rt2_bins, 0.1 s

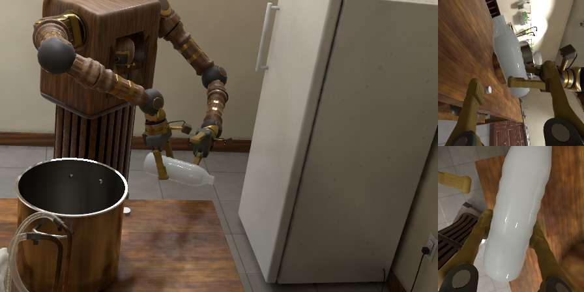R 486 -213 139, 32 10 -94, 31 -95 0, 57. L 501 -104 144, 31 -95 0, 0 0 100, 100. Camera 1397 -1579 1076, -43 78 -45, 83 54 14

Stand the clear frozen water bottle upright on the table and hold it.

0 128 128 128 128 128 128 137 128 128 128 128 128 128 0
